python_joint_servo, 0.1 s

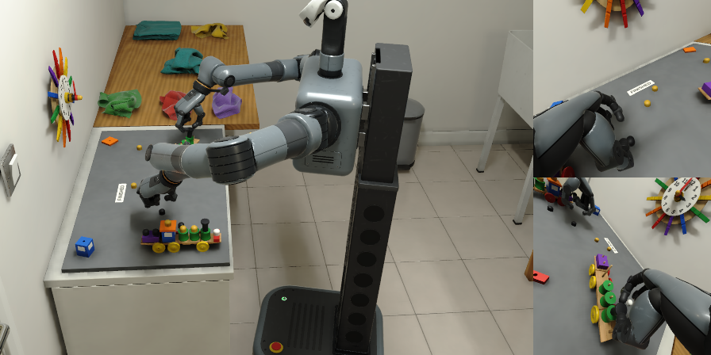R joints 13 66 -20 128 63 -62 7, 511 -215 97, 0 0 -100, 76 65 0, 8, tips 17 28 108, 25 61 109, 6 45 64, -14 43 56. L joints 82 84 -98 118 -119 36 -95, 505 159 68, -4 -35 -93, -99 -14 9, 17, tips 17 -23 108, 26 -70 109, 6 -44 74, -13 -40 67. Torso joints 615. Base. Camera 28 1480 1073, 10 -83 -55, -99 -14 3
right.servo_j([0.226, 1.157, -0.347, 2.239, 1.104, -1.088, 0.130])
right.gripper.move(0.008)
right.move_thumb(0.017, 0.028, 0.108)
right.move_index(0.025, 0.061, 0.109)
right.move_middle(0.006, 0.045, 0.064)
right.move_ring(-0.014, 0.043, 0.056)
left.servo_j([1.434, 1.460, -1.713, 2.059, -2.079, 0.621, -1.657])
left.gripper.move(0.017)
left.move_thumb(0.017, -0.023, 0.108)
left.move_index(0.026, -0.070, 0.109)
left.move_middle(0.006, -0.044, 0.074)
left.move_ring(-0.013, -0.040, 0.067)
torso.move(0.615)
base.move(0.000, 0.000, 0.000)

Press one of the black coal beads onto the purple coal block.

right.servo_j([0.228, 1.161, -0.341, 2.241, 1.112, -1.092, 0.130])
right.gripper.move(0.000)
right.move_thumb(0.018, 0.034, 0.106)
right.move_index(0.024, 0.053, 0.105)
right.move_ring(-0.013, 0.043, 0.056)
left.servo_j([1.507, 1.392, -1.763, 2.071, -2.166, 0.724, -1.643])
torso.move(0.611)
